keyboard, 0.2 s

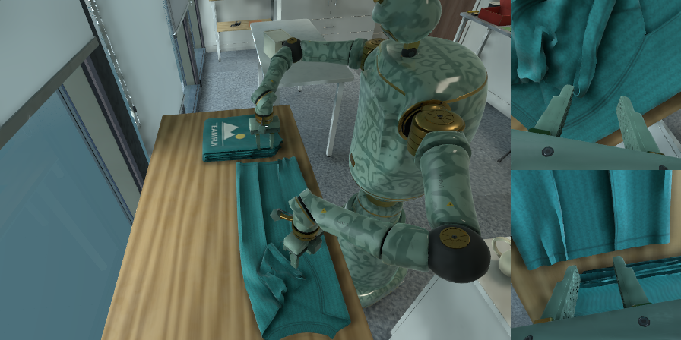R 9 706 912, 0 100 -1, -99 0 -12, 40. L 100 733 432, 0 100 -1, 73 0 68, 51. Base. Camera 1617, -3 68 74, 100 4 0

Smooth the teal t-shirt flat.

L> d3 r1 w1 e2
